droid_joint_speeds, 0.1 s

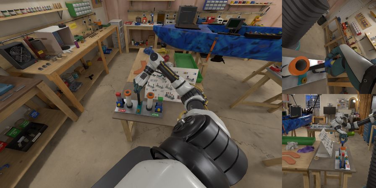R joints 21 57 98 107 -100 -83, 412 -354 1077, 20 20 -96, -21 96 16, 19, tips 9 24 123, 23 55 125, 6 63 126, -10 43 56, -22 42 50. Torso joints 444. Base. Head -41 47. Camera 50 -58 1547, 51 -45 -73, -66 -75 0

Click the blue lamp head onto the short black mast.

[-0.03, -0.01, -0.03, -0.01, 0.01, -0.06, 0.96, 0.025, 0.050, -0.023, -0.001, -0.012, -0.011, -0.001, -0.011, -0.001, 0.000, 0.000, 0.000, 0.000, 0.000, 0.000, -0.001, 0.000, 0.000, 0.00, 0.00, 0.00]
